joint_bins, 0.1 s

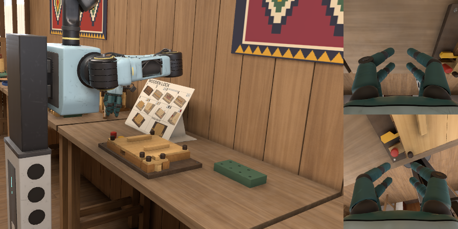R joints 96 1 -92 107 -81 82 37, 274 99 972, -9 4 -99, -38 -92 -1, 40, tips 18 -28 131, 19 28 131, -19 28 131, -19 -28 131. L joints 90 79 -96 125 -93 85 -43, 381 300 934, 0 0 -100, 0 -100 0, 25, tips 18 20 131, 19 -21 131, -19 -21 131, -19 21 131. Torso joints 695. Base. Camera -429 -1260 1313, 59 78 -22, 80 -59 6

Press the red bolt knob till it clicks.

128 134 129 135 128 128 129 91 128 128 128 128 128 128 128 128 128 128 128 128 128 128 128 128 128 128 128 57 128 128 128 128 128 128 128 128 128 128 128 128 128 128 128 128
